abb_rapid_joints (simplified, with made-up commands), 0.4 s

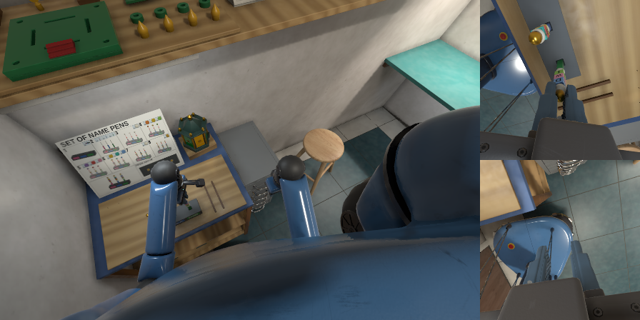R joints 9 -21 134 1 -108 -9, 312 -250 198, 10 0 -100, 0 -100 0, 28. L joints -21 2 108 0 -110 86, 415 88 170, 0 1 -100, 91 -42 0, 12. Torso joints 768. Base. Camera 92 -24 927, 47 -18 -87, -35 -94 0
T_ROB_R: MoveAbsJ [9.3,-20.8,134.0,1.0,-107.7,-8.8], v10, fine, tool0;
T_ROB_R: g_MoveTo 27.7;
T_ROB_L: MoveAbsJ [-21.1,1.7,108.2,-0.4,-110.2,86.1], v10, fine, tool0;
T_ROB_L: g_MoveTo 12.0;
Set_torso [767.8];
Set_base [0.0,0.0,0.0];

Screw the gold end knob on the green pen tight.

T_ROB_L: MoveAbsJ [-21.2,1.5,108.5,-0.4,-109.7,32.4], v10, fine, tool0;
T_ROB_L: g_MoveTo 8.9;
Set_base [-0.1,0.1,0.0];
